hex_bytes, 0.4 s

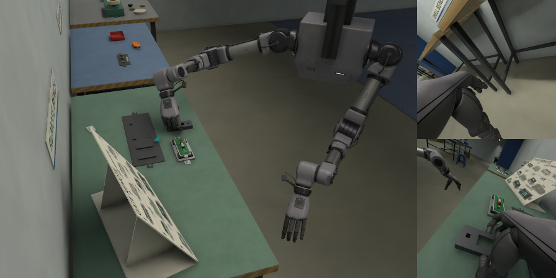R -127 871 1353, 19 98 5, 11 3 -99, 27, tips 15 18 108, 23 75 109, 5 43 74, -11 40 66, -27 37 59. L 316 1077 977, 0 100 0, 40 0 92, 96, tips 15 12 123, 26 -105 124, 5 -106 125, -16 -106 122, -40 -102 103. Base. Camera 1673, 0 57 82, 100 0 0

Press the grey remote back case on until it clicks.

800800800800800800E5B80A8407FD8077CB7F68007FE7E88048007E98057F87E3800800800800800800000800800800800800800800800800800800800800800800800800800
